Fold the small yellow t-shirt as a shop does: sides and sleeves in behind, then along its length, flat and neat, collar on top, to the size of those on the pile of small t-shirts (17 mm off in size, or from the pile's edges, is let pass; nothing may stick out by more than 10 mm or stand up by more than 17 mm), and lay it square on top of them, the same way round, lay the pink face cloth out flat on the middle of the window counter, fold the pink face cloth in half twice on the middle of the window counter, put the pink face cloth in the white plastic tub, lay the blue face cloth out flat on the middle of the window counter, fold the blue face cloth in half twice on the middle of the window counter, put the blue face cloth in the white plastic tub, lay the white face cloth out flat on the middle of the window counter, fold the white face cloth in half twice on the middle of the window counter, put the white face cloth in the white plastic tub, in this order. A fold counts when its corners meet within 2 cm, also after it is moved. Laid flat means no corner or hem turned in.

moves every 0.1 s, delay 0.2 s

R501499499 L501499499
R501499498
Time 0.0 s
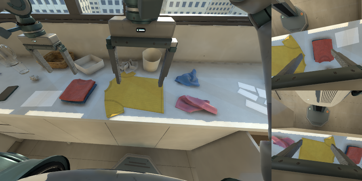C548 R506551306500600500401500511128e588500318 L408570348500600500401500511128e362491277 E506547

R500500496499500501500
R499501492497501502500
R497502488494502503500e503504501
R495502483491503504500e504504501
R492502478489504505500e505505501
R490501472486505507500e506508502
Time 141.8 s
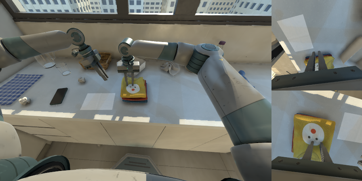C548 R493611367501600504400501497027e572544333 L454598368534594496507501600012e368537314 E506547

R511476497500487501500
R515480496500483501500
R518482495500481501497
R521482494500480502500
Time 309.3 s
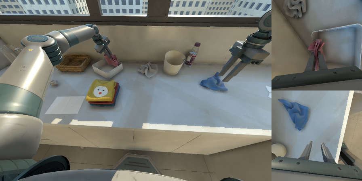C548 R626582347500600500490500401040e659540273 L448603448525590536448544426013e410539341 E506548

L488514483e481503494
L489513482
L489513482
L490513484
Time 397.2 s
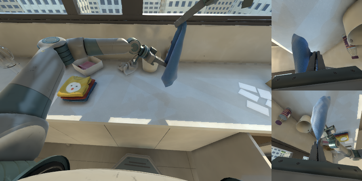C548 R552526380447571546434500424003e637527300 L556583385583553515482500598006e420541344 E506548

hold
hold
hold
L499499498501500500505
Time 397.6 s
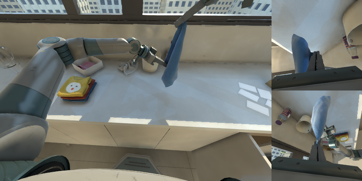C548 R552526380447571546434500424003e637527300 L556583385583553515482500598003e420541344 E506548

hold
hold
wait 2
L492497499499499501490
R499499499500500499500 L484495499499497502500
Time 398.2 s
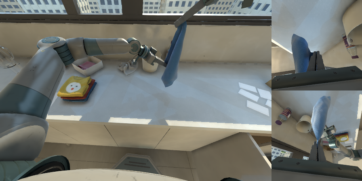C548 R552526380447571546435500424003e637527300 L556583385583553515482500598003e420541344 E506548

R499500498 L476492499498496503500e486484495
R499500498499500498500 L472491498498495504500e482481493
R500501498 L469490497498495505500e481480492
R500501499498501498500 L468491495498494505500e480481491
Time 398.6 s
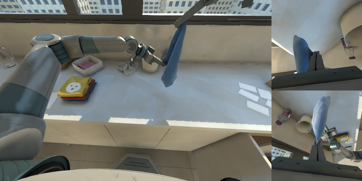C548 R552526380447571546434500425003e637527300 L551582385582555517479501598003e417539343 E506548

R500502499 L467490494498494506500e481478490
R500503499498501498500 L467488492498493506500
R500503498499501498500 L467486490497492506500
R500504498499501498500 L469486488497492507500
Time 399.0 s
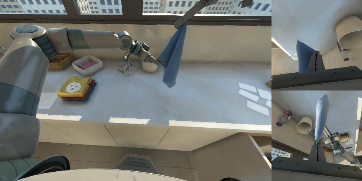C548 R552527380449573545434500425003e636526301 L540579384577560521472502596003e410531340 E506548

R500505498499501498500 L473485486497492507500
R501505498498501498500 L477485484496492508500
R501506499497501497500 L483484482495490508500
R501506499497501497500 L489482479493489508500e507463489
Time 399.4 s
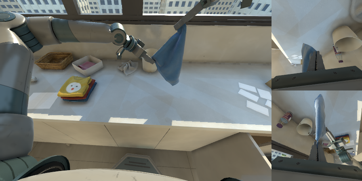C548 R552529380451575545433500426003e636526301 L531574380570567526464502593003e404522335 E506548

R501507498497502496500 L494480474490486508500e514460489
R502508497497502496500 L496477469488484508500
R502510497496503496500 L496475463486483508500
R502511497496503496500 L496474460485483508500
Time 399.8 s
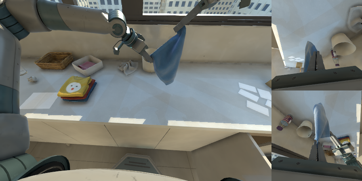C548 R553531380455578543431500427003e635525302 L527568373560575528451506587003e404509331 E506548

R501512497495503495500 L496475458485482508500
R501513497496502495500 L496477457485482508500e522463485
R500514497496502495500 L496481458485482508500e522466485
R500514497496503496500 L496485460485483508500e521471487
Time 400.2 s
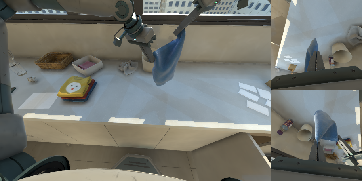C548 R554535379460582540429500430003e634524303 L525560360547585526433514573003e410496326 E506548

R499514497496503496500 L499489462485483506500e521477490
R498514498496503496500 L503492465486483505500
R496514498496502496500 L508494467487483504500
R494514498496502496500 L513495469487484504500
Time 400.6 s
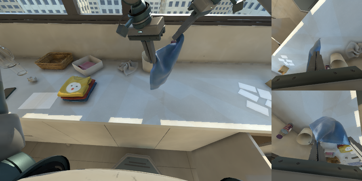C548 R554540379465586537427500432003e632524304 L525555347534592519418519555003e417485321 E506548

R493514497496502496500 L519496470488484503500
R493514497496503496500 L522496471488485503500
R492513498496502497500 L524497473489486503500
R492512498497502497500 L524497475490487503500e535492497
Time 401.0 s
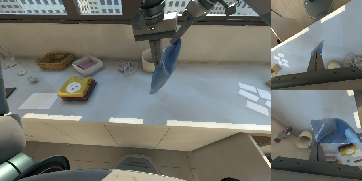C548 R552546378470589534425500434003e630524306 L530554337527596511409522535003e426479319 E506548

R492512498497502498500 L524498477491488502500e533493496
R492511498497502497500 L524498478492488502500
R493510498 L522498480492490501500
R493509499498502498500 L519498483493491501500
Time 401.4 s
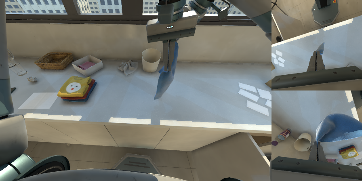C548 R550550378474591531424500436003e627524308 L538553329522597504404521518003e437476317 E506548

R495506499 L512499489
hold
hold
L499499498500499500500
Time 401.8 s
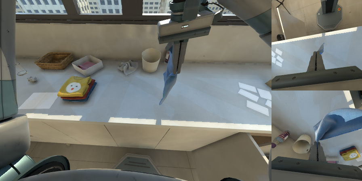C548 R548553378476593529422500437003e625525310 L544553324521598499402521507003e446475316 E506548

hold
hold
hold
hold
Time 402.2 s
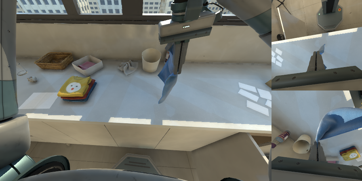C548 R548553378476593529422500437003e625525310 L544553324521598499402521507003e446475316 E506548

R498499499
R497499499
hold
R497499499
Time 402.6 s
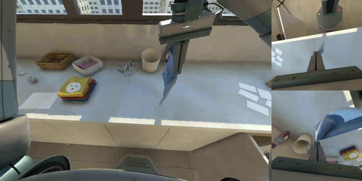C548 R548553378476593529422500437003e625525310 L544553324521598499402521507003e446475316 E506548

hold
hold
hold
hold
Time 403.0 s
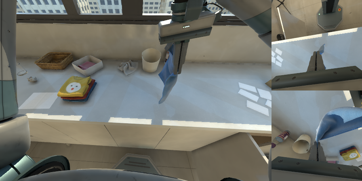C548 R548553378476593529422500437003e625525310 L544553324521598499402521507003e446474316 E506548

hold
hold
hold
hold
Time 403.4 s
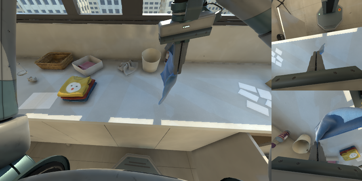C548 R548553378476593529422500437003e625525310 L544553324521598499402521507003e446474316 E506548

hold
hold
hold
hold
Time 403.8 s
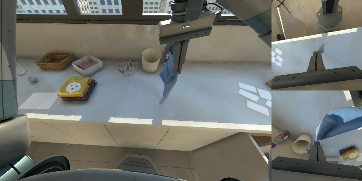C548 R548553378476593529422500437003e625525310 L544553324521598499402521507003e446474316 E506548

hold
hold
hold
hold
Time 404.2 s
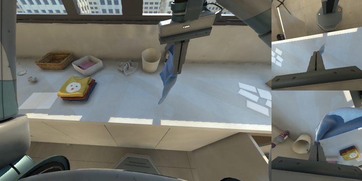C548 R548553378476593529422500437003e625525310 L544553324521598499402521507003e446474316 E506548

hold
hold
hold
hold
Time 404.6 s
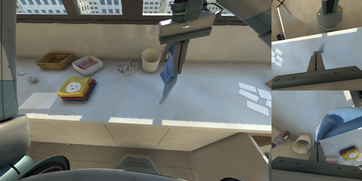C548 R548553378476593529422500437003e625525310 L544553324521598499402521507003e446474316 E506548

hold
hold
hold
hold
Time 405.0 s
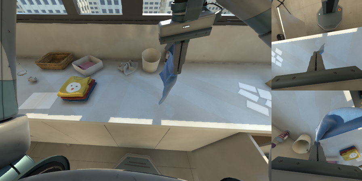C548 R548553378476593529422500437003e625525310 L544553324521598499402521507003e446474316 E506548

hold
hold
hold
hold
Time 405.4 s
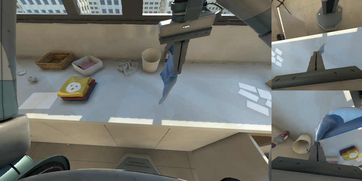C548 R548553378476593529422500437003e625525310 L544553324521598499402521507003e446474316 E506548

hold
hold
hold
hold
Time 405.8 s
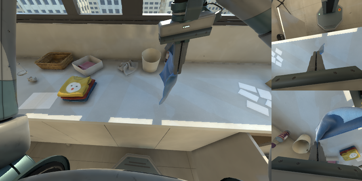C548 R548553378476593529422500437003e625525310 L544553324521598499402521507003e446474316 E506548

hold
hold
hold
hold
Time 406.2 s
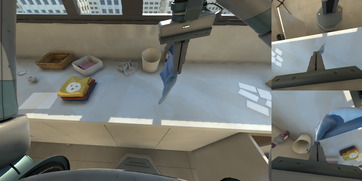C548 R548553378476593529422500437003e625525310 L544553324521598499402521507003e446474316 E506548

hold
hold
hold
hold
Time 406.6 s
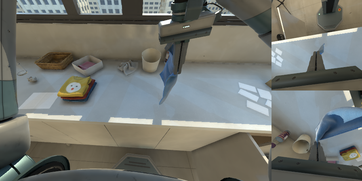C548 R548553378476593529422500437003e625525310 L544553324521598499402521507003e446474316 E506548

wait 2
R498507498500500499500 L498506498
R498515497500500498500 L498514496
R497523496 L497522495500499500500
R497526496500500497500e501510502 L497526495
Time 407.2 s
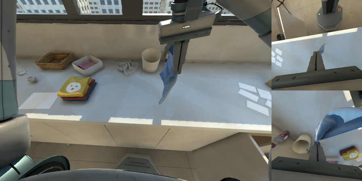C548 R548554378476593529422500437003e625525310 L544553324521598499402521507003e446475316 E506548

R496528496500500497500e500511503 L497527496
R494528497500500497500e498510504 L496526496500499500500
R491527498500500497500 L493525497500499499500
R487525499500500496500 L488524499500499498500e491507506
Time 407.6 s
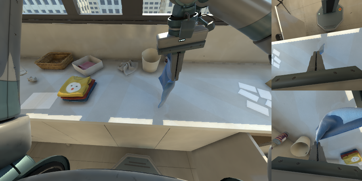C548 R547562377479593529423502437003e625528311 L544562322521598499402521506003e447477318 E506548

R480524500500501496500 L480523501500499497500e482507507
R473522502500501495500 L473522501500499496500e474508507
R468523502501501495500 L468523502500500496500e468510508
R465524502501500495500 L466525502500500496500e465513508
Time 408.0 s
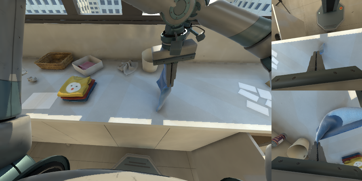C548 R543571377483594529423505437003e623531313 L541570322522598499403522505003e444478320 E506548

R464527502501500496500 L464527502499500495500e462515508
R463530502501500496500 L462530502499500495500
R461532503502500495500 L460532502499500494500
R459534503502500495500 L458534502500500494500
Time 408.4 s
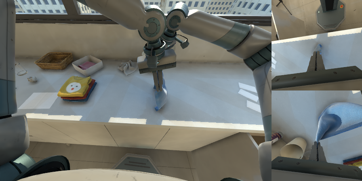C548 R533580378488595529423510437003e614533319 L530579323527596499404527505003e433482322 E506548

R457534503502501494500 L457535503500499494500
R459533502501501495500 L459533502500499494500
R471522501 L472523501
R486511500501500498500 L486511499500500498500
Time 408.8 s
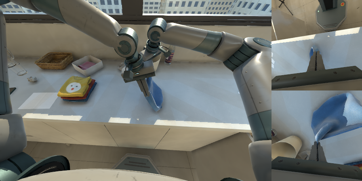C548 R519592379494595530423515437003e601537326 L516591325534594498406534505003e418488324 E506548

L497503498
hold
hold
hold
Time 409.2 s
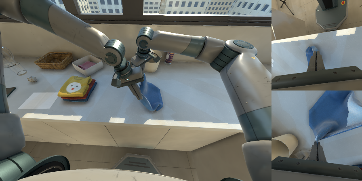C548 R512598380497595531424518438003e594540329 L510597325537593498407537504003e410493324 E506548

hold
hold
R501499499
hold
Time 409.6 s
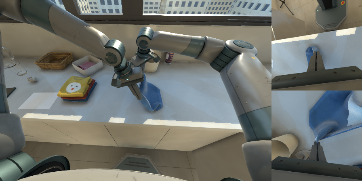C548 R512598380497595531424518438003e593540329 L509597325537593498407537505003e410493324 E506548

hold
R506494499499500501500 L505493499e506496499
R511489498499500503500 L510487498500500501500e512491498
R517483498499500504500 L517480497500500503500e519488498
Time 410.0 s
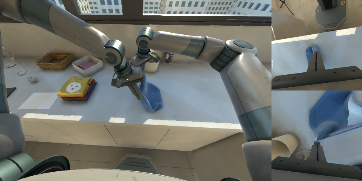C548 R512598380497595531424518438003e593540329 L509597325537593498407537505003e410493324 E506548

R521480496498500505500 L521477496500500504500
R525477496498500505500e527493489 L525474496501500504500
R527476496497500506500e530492487 L527473496501500504500
R530475496497500507500 L530471496500500504500
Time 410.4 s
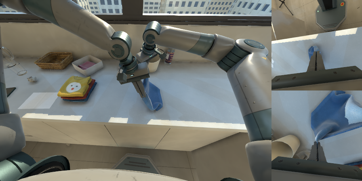C548 R518592379492595529423513438003e599538327 L515590325534594498406534505003e415489323 E506548

R532475496497500507500 L532471495500500505500
R535476495497500507500 L535471495500500505500
R536476495498500506500 L536472495500500505500
R537478495 L537473495500500504500
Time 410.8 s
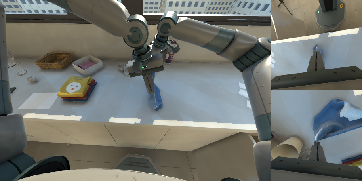C548 R528584378485595526422505437003e610536322 L525581324529596499404529505003e426483322 E506548

R537479495 L537475495500500503500e539491496
R536481495 L537477495501500502500
R535482495 L535479495501500502500
R533485495 L534481495
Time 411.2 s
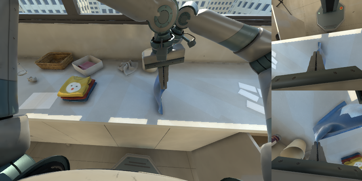C548 R540577377480595525422500437003e620535316 L537572322524597498403524505003e439480321 E506548

R531487496 L531484496500500502500
R527489496 L527487497
R522491497 L523489497
R514494498 L514493497
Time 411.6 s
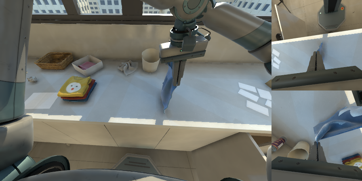C548 R552572376481595525422500437003e628534310 L549566321522598499402522505003e451478319 E506548

L506495498
hold
R499499499
L499499499
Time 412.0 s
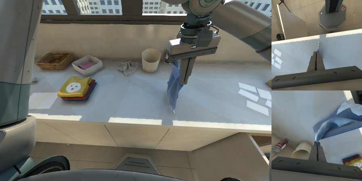C548 R556571375481595524422500437003e631534307 L554564321521598499402521505003e457478318 E506548

hold
hold
hold
hold
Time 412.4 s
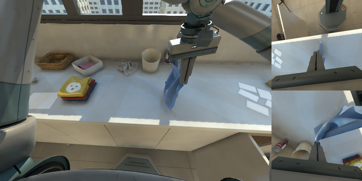C548 R557571375481595525422500437003e631534307 L554564321521598499402521505003e457478318 E506548

hold
hold
hold
hold
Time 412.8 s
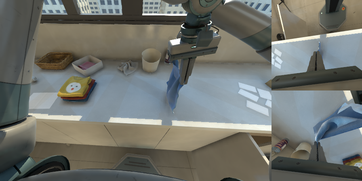C548 R557571375481595524422500437003e631534307 L554564321521598499402521505003e457478318 E506548

hold
hold
hold
hold
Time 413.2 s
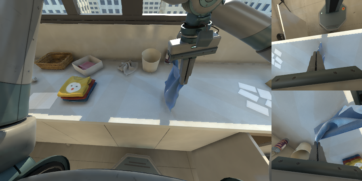C548 R557571375481595524422500437003e631534307 L554564321521598499402521505003e457478318 E506548

hold
hold
hold
hold
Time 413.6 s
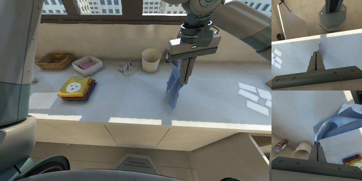C548 R557571375481595524422500437003e631534307 L554564321521598499402521505003e457478318 E506548

hold
hold
hold
hold
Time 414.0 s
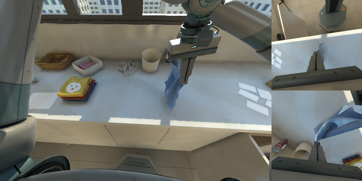C548 R557571375481595524422500437003e631534307 L554564321521598499402521505003e457478318 E506548

hold
hold
hold
hold
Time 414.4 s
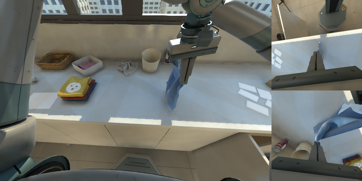C548 R557571375481595524422500437003e631534307 L554564321521598499402521505003e457478318 E506548

hold
hold
hold
hold
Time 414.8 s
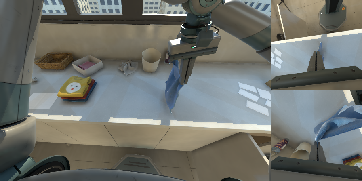C548 R557571375481595524422500437003e631534307 L554564321521598499402521505003e457478318 E506548

hold
hold
hold
hold
